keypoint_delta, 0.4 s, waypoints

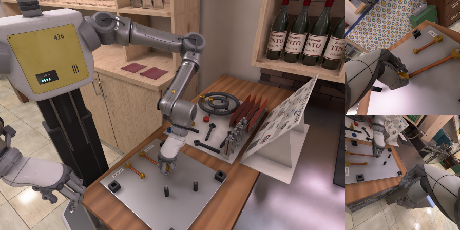R -291 455 311, 0 100 -1, 100 0 3, 38, tips 14 24 134, 25 78 135, 6 78 135, -11 78 131. L -45 637 552, 1 100 0, 54 -1 84, 15, tips 16 -35 134, 27 -66 136, 7 -66 135, -11 -45 62. Base. Camera 676, -3 58 82, 100 5 0

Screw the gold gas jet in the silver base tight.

R500500500495500500504500500t500500500i500500500m500500500r500500500 L502499498500501476498500527t501488497i498507498m500505498r500499499 B500500500
